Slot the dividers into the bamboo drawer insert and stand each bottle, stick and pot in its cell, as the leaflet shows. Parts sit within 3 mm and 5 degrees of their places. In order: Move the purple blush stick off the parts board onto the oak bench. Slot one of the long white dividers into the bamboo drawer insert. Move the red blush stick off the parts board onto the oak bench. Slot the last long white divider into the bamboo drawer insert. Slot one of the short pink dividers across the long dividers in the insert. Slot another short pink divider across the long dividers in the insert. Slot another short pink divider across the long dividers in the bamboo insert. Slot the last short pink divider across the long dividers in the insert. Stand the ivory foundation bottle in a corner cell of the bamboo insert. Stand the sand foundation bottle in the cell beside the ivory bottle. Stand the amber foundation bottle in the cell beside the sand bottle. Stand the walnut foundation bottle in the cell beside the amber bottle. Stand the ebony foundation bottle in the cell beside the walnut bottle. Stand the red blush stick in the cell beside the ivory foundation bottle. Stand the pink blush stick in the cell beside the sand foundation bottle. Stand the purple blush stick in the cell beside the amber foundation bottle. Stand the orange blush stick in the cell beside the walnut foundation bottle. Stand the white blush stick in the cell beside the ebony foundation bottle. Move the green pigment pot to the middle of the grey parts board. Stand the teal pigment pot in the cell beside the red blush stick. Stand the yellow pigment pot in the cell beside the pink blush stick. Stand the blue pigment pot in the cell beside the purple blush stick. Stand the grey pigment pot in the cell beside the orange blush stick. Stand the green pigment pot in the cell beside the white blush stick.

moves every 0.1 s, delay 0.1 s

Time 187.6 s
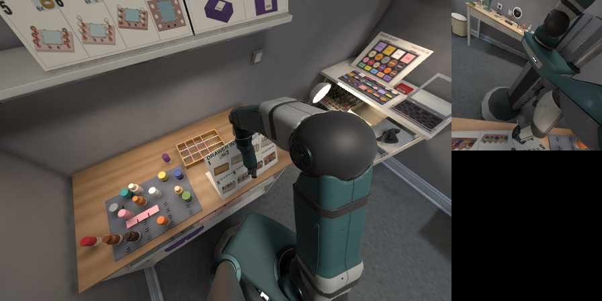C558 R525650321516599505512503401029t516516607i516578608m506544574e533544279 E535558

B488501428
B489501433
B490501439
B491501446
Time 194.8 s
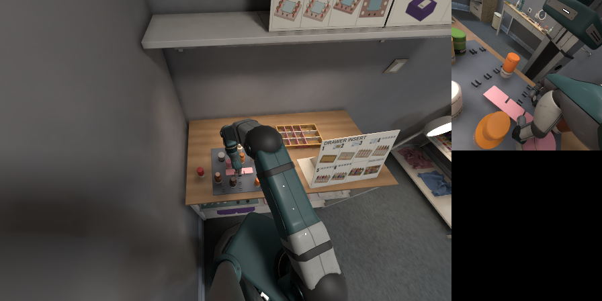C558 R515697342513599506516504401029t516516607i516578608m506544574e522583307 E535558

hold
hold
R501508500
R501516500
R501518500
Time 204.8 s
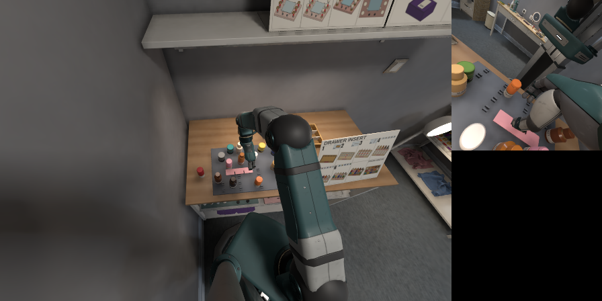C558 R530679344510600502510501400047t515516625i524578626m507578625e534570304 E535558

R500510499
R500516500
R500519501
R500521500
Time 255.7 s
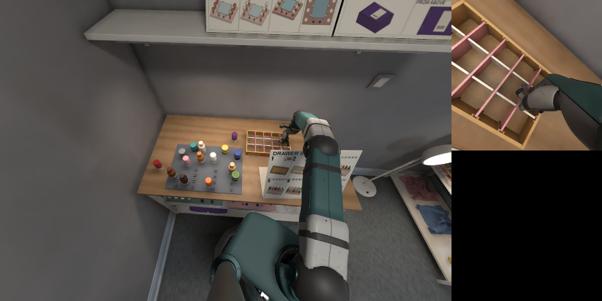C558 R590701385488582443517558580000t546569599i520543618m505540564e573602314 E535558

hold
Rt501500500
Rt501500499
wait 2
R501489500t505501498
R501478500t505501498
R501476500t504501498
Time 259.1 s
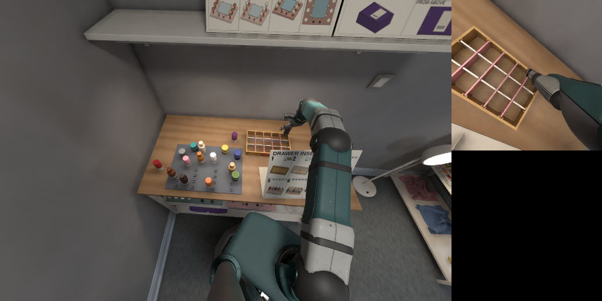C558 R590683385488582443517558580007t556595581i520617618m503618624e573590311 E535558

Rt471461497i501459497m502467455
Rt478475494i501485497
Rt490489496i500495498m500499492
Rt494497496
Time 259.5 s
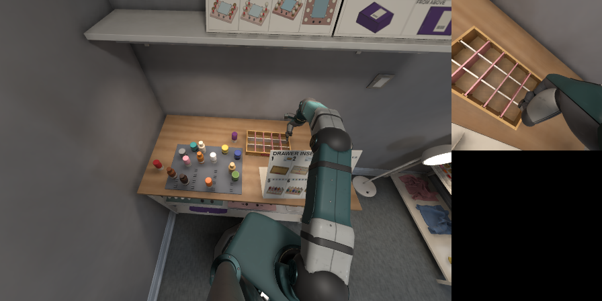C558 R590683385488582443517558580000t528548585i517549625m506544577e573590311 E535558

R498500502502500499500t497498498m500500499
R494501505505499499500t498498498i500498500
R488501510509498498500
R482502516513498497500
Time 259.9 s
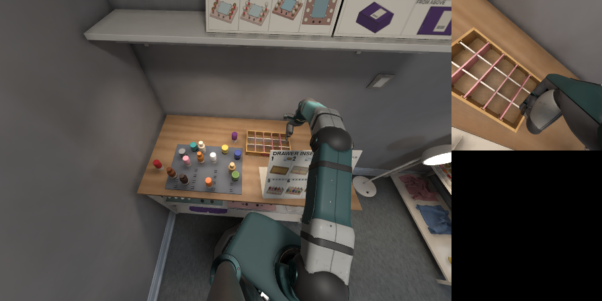C558 R589683386489584446517555582000t521544581i517548624m506544574e572588311 E535558

R479503518516498496500i500501500
R479503519517498497500
R479503519517498497500
R478504519517498497500
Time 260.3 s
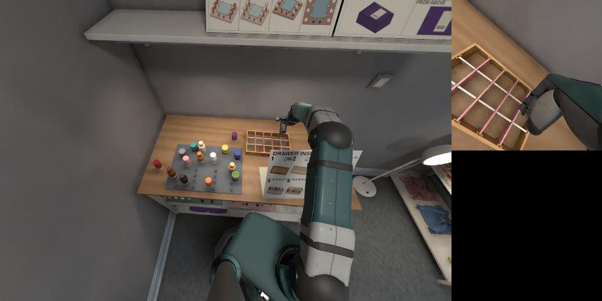C558 R581685394495594465516535592000t521544580i517547624m506544574e567582310 E535558

R478504519517498498500
R479504518517498498500
R483503515514498499500
R488502510509499499500
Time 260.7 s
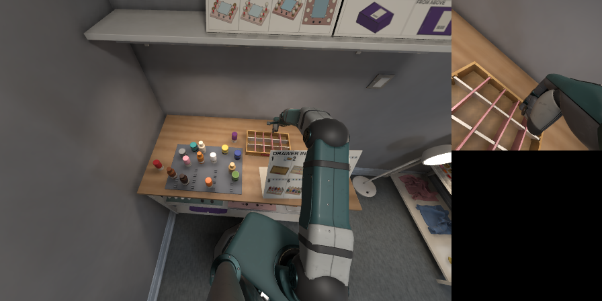C558 R572687403499599490514510598000t521544580i517548624m506544574e562579310 E535558

R493501506506499500500
R496501503
R498500501501500500500
hold
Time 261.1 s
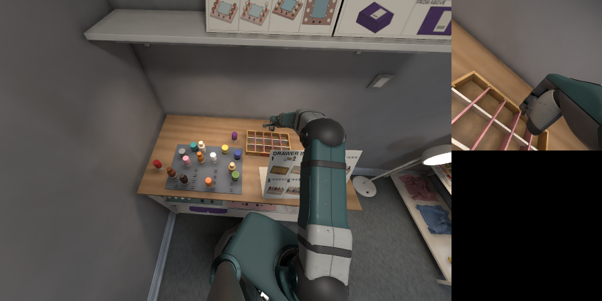C558 R568688407500600499513501599000t521544580i517548624m506544574e560579310 E535558

R500500500
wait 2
R500511500
R500522500
R500526501
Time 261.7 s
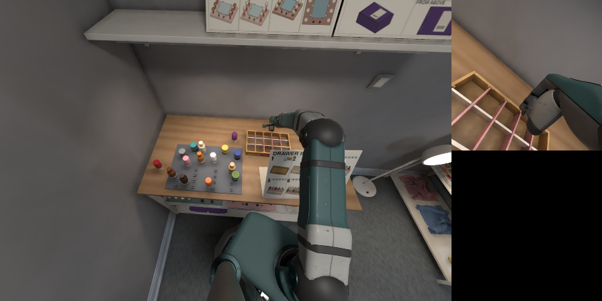C558 R568689407500600500513500599000t521544580i517548624m506544574e560580311 E535558

R501524501
R501520501
R501516503
R500510507
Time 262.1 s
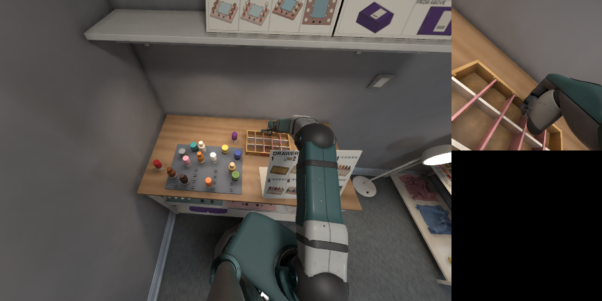C558 R568700407500600500513500599000t521544580i517548624m506544574e560588313 E535558

R501503511
R502499517
R503499523i499505502
R503500526i499506503
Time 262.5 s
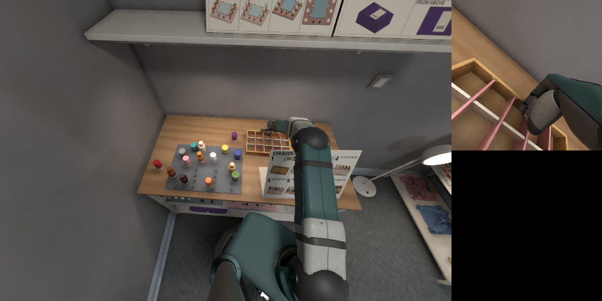C558 R569702412500600499513501599000t521544580i518543622m506544574e561594315 E535558

R503501525
R503501525i499505502
R502500523
R501497513
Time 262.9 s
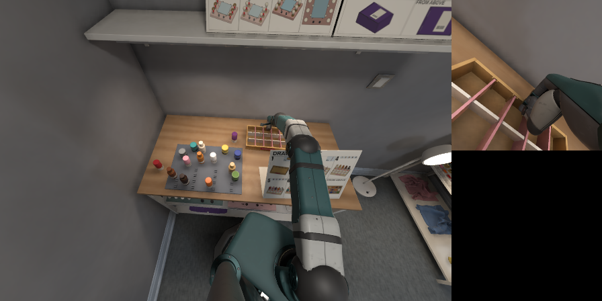C558 R570702423500600499513501599000t521544580i518545623m506544574e561607317 E535558

R501493503i499506502
R501482499
R500472499
R500464499i499500500
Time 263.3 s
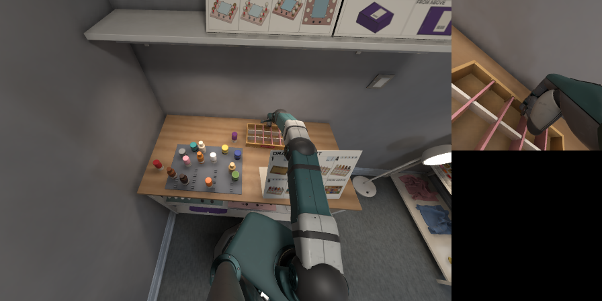C558 R570698426500600500513500599000t521544580i517550625m506544574e561609317 E535558

R500463499i500498499
R500469500i500497499
R500479500
R500488500
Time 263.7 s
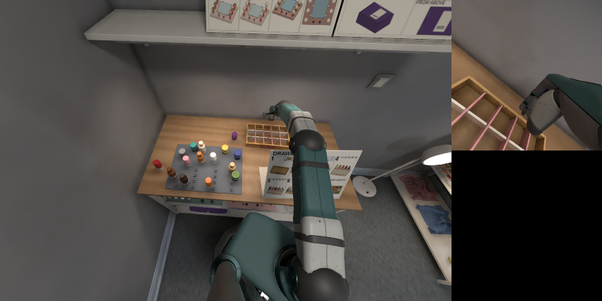C558 R570684426500600500513500599000t521544580i517548625m506544574e560597316 E535558

R500493500
R500498499
hold
hold
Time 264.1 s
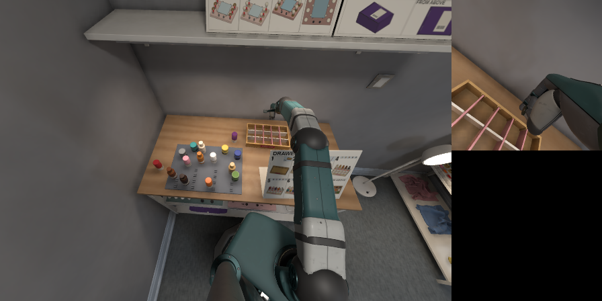C558 R570680426500600500513500599000t521544580i517548625m506544574e560595315 E535558

hold
Rt500501502i500503501
Rt499498518i499517504m500501511
Rt497481538i501532504m499514534
Rt495458540i504545500m499537546
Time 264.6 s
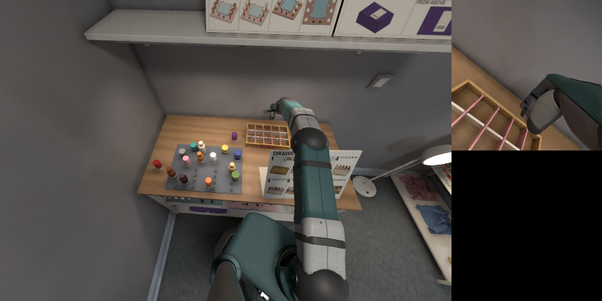C558 R570680425500600500513500599000t521544591i516558627m506543582e560595315 E535558

Rt495448524i506538498m501557537
Rt497463507i506525497m502543517
Rt499481498i504515496m501526502
Rt500493498m500512499
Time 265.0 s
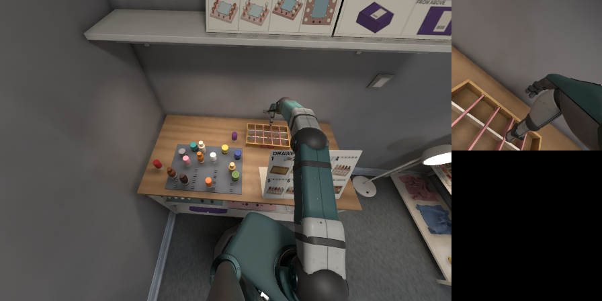C558 R570680425500600500513500599086t515495625i522598626m506594626e560595315 E535558

hold
hold
hold
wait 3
R490499496500498500500t500514501i500487501m500491500
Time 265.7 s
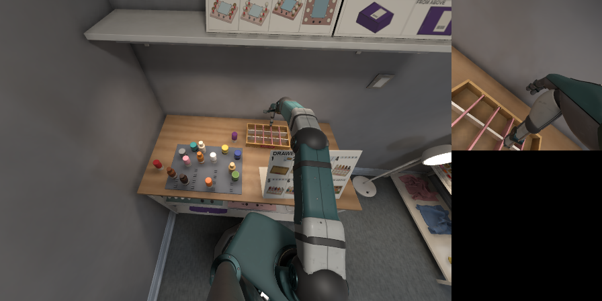C558 R570680425500600500513500599096t515488623i524606624m506606625e560595315 E535558

R477497491500496500500t500517501i500484501m500488500
R464495485501495500500t500515501i500487501m500488500
R456495481500494500500t500513500i500488500m500488500
R452495480500493500500t500514500i500488500m500488500
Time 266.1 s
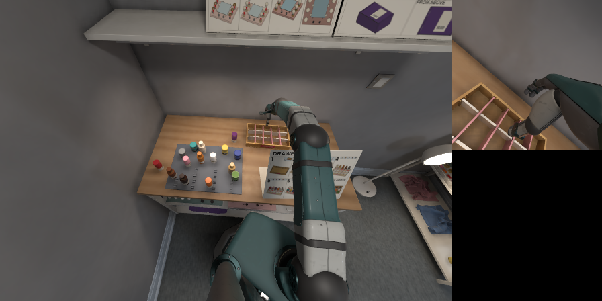C558 R561679422500600500508500600074t515504624i524591625m506595625e557588313 E535558

R451495480500492500500t500513500i500490500m500488500
R450495480499492500500t500510500i500490500m500488500
R450495480499492500500t500502500i500495500m500489500
R450495480500492500500t500502500i500495500m500495500
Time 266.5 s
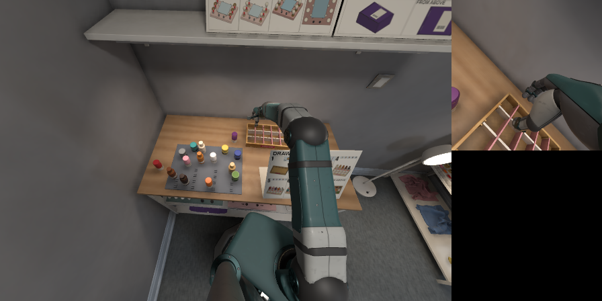C558 R540677413500600500496500600045t515518624i524577626m506580626e548577310 E535558

R449495480500492500500
R449495479499492500500t501511498i499493499m500496499
R449495479499492500500t500503499i500498499m500497499
R450495480500492500500t500499500i500501500m500499500
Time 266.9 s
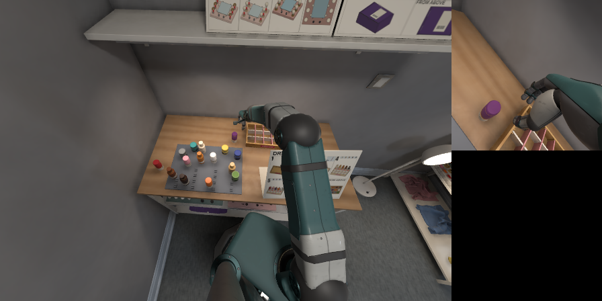C558 R519675404500600500484500599035t515522624i524571625m506574625e539571305 E535558

R450495480500492500500
R450494480500491500500
R450495479500491500500
R450495479500491500500
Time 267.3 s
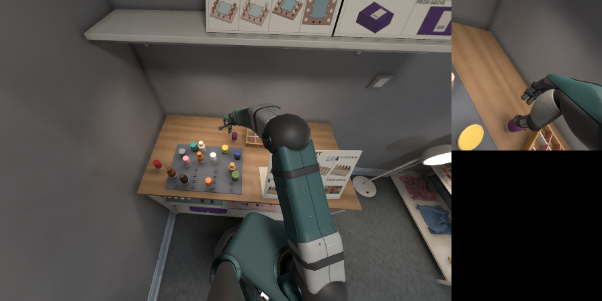C558 R498673395500600500471500596035t515521624i524572625m506573625e530567301 E535558

R450495479500492500500
R450495479500492500500
R450496479500491500500
R452501480500492500500
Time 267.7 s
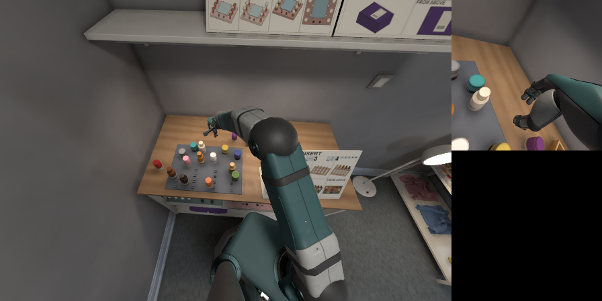C558 R477671386500600500458500591036t515521624i524572625m506573625e521566297 E535558

R458507482499493500500
R473512489
R490515496
R498511499
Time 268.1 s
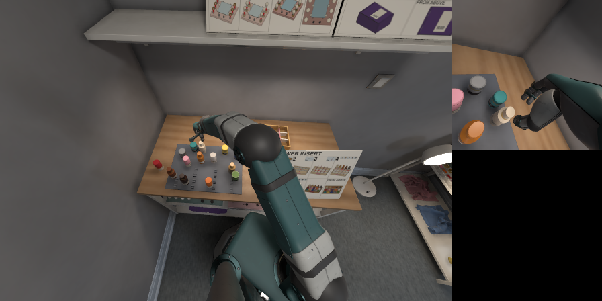C558 R460673379501600499449501586036t515521624i524572625m506573625e514568295 E535558

R499505499501500500500
hold
R500501500500500500500
hold
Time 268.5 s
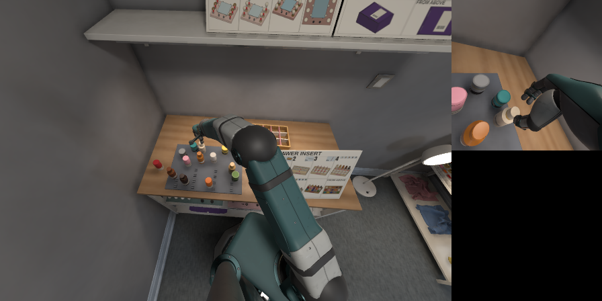C558 R459676379500600500449500586036t515521624i524572625m506573625e513570296 E535558

hold
R501506499
R501513499
R500517500
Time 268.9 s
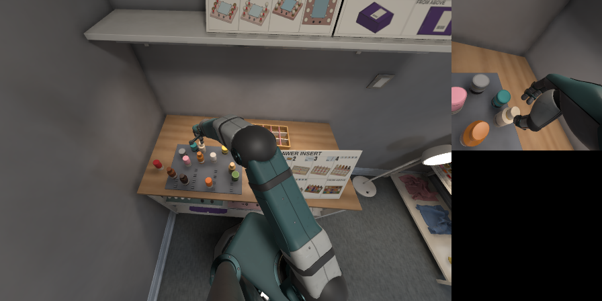C558 R459678379500600500449500586036t515521624i524572625m506573625e513571296 E535558

R500518500
R500517499
R500513499
R501507500
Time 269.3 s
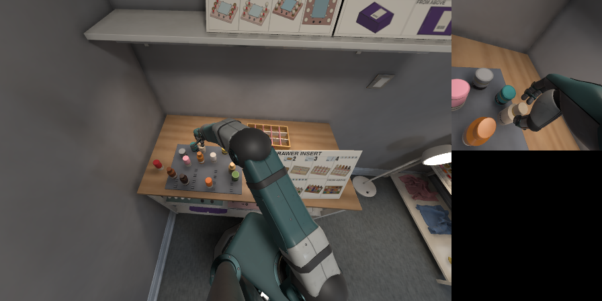C558 R459685379500600500449500586036t515521624i524572625m506573625e512575298 E535558

hold
hold
hold
Rt500504500i500495500m500495500
hold
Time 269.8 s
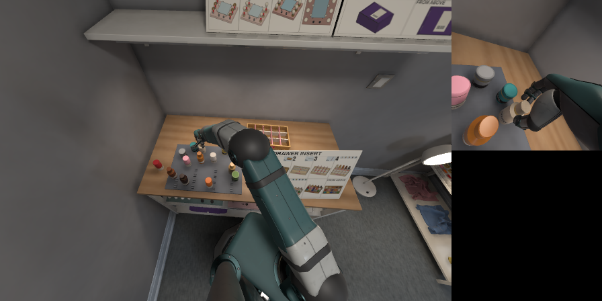C558 R460687379500600500449500586036t515521624i524572625m506573625e511576299 E535558

Rt500504500i500495500m501495500
Rt500504500i500495500m501495500
Ri500495500m500495500
Rt500503500i500495500m500495500
